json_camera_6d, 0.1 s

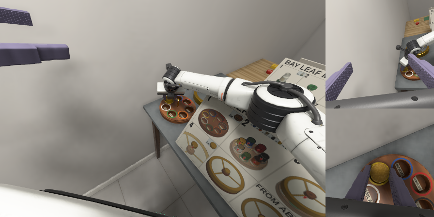R 40 -63 692, 1 22 98, 100 2 -1, 42. L -237 -144 226, 53 -39 75, 76 61 -22, 128. Base. Camera 518, 0 -67 -74
{"right": {"position": [0.040, -0.063, 0.692], "rotation": [0.018, -0.976, 0.216, 1.000, 0.015, -0.012], "gripper": 0.042}, "left": {"position": [-0.237, -0.144, 0.226], "rotation": [0.375, -0.687, -0.623, 0.758, 0.614, -0.220], "gripper": 0.128}, "base": [0.000, 0.000, 0.000]}

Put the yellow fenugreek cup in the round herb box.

{"right": {"position": [0.039, -0.061, 0.694], "rotation": [0.017, -0.977, 0.215, 1.000, 0.015, -0.012], "gripper": 0.054}, "left": {"position": [-0.237, -0.144, 0.226], "rotation": [0.375, -0.686, -0.623, 0.758, 0.614, -0.219], "gripper": 0.128}, "base": [0.000, 0.000, 0.000]}
